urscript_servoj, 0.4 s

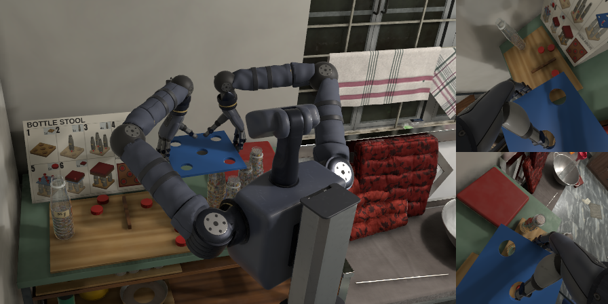R joints 136 30 -119 100 127 -91 172, 476 -127 307, 19 43 -88, -36 -80 -47, 96, tips 15 -12 123, 21 106 124, 4 108 125, -12 108 121, -28 104 102. L joints 117 14 -97 80 110 -101 140, 524 12 306, -12 -46 -88, -22 -86 47, 96, tips 15 12 123, 21 -105 124, 4 -107 125, -12 -107 122, -28 -105 102. Torso joints 652. Base. Camera -759 875 1255, 65 -54 -53, -62 -79 5
servoj([2.3657, 0.5153, -2.0691, 1.7416, 2.2085, -1.5949, 3.0011]) # right
rq_move(0) # right
set_thumb([0.015, -0.012, 0.123]) # right
set_index([0.021, 0.106, 0.124]) # right
set_middle([0.004, 0.108, 0.125]) # right
set_ring([-0.012, 0.108, 0.121]) # right
set_little([-0.028, 0.104, 0.102]) # right
servoj([2.0334, 0.2466, -1.6922, 1.3879, 1.9131, -1.7703, 2.4383]) # left
rq_move(0) # left
set_thumb([0.015, 0.012, 0.123]) # left
set_index([0.021, -0.105, 0.124]) # left
set_middle([0.004, -0.107, 0.125]) # left
set_ring([-0.012, -0.107, 0.122]) # left
set_little([-0.028, -0.105, 0.102]) # left
set_torso([0.652])
set_base([0.000, 0.000, 0.0000])

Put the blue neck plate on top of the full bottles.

servoj([2.5001, 0.7788, -2.1194, 2.0025, 2.1936, -1.6095, 3.0014]) # right
rq_move(17) # right
set_index([0.021, 0.097, 0.127]) # right
set_middle([0.004, 0.088, 0.127]) # right
set_ring([-0.013, 0.094, 0.124]) # right
servoj([2.0582, 0.1016, -1.6384, 1.4663, 2.0038, -1.7167, 2.6805]) # left
rq_move(22) # left
set_index([0.020, -0.092, 0.127]) # left
set_middle([0.004, -0.090, 0.126]) # left
set_ring([-0.013, -0.097, 0.124]) # left
set_little([-0.028, -0.104, 0.102]) # left
set_base([0.000, 0.000, 0.0006])
